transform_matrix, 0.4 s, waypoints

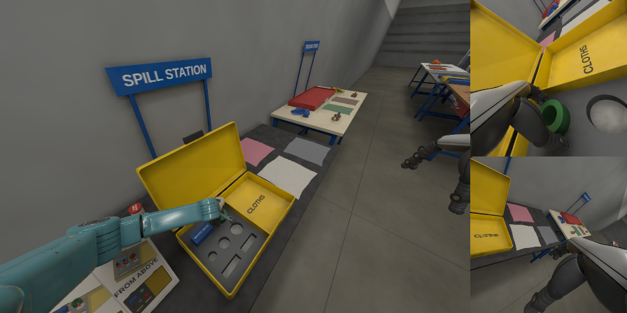R 400 -335 468, 0 0 -100, 100 0 0, 96, tips 15 -12 123, 21 106 124, 4 106 125. L 510 154 51, 0 1 -100, -100 -9 0, 75, tips 15 -2 124, 21 -92 125, 4 -92 126. Base. Camera 115 15 701, 79 14 -60, 17 -99 0
right matrix: 0.000 1.000 0.001 0.400 1.000 0.000 0.000 -0.335 0.000 0.001 -1.000 0.468; gripper: 0.096; thumb: 0.015 -0.012 0.123; index: 0.021 0.106 0.124; middle: 0.004 0.106 0.125
left matrix: 0.090 -0.996 -0.002 0.510 -0.996 -0.090 0.007 0.154 -0.007 0.001 -1.000 0.051; gripper: 0.075; thumb: 0.015 -0.002 0.124; index: 0.021 -0.092 0.125; middle: 0.004 -0.092 0.126
base: 0.000 0.000 0.000

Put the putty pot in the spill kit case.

left matrix: 0.090 -0.996 -0.001 0.509 -0.996 -0.090 0.007 0.156 -0.007 0.001 -1.000 0.078; gripper: 0.080; thumb: 0.015 0.000 0.124; index: 0.021 -0.095 0.125; middle: 0.004 -0.095 0.125
